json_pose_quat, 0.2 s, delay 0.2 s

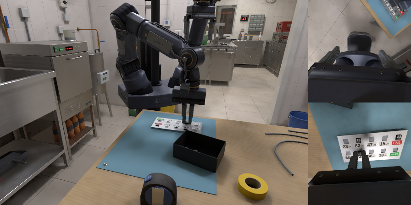R 563 -129 26, 0 0 -100, -62 -79 0, 11. L 376 26 303, 0 0 -100, 0 -100 0, 110. Camera 1076 -479 334, -86 37 -36, 39 92 0
{"right": {"position": [0.563, -0.129, 0.026], "rotation": [0.000, 0.945, -0.327, 0.001], "gripper": 0.011}, "left": {"position": [0.376, 0.026, 0.303], "rotation": [0.000, -1.000, 0.000, 0.001], "gripper": 0.110}}

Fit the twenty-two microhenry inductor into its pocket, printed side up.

{"right": {"position": [0.563, -0.129, 0.022], "gripper": 0.000}}
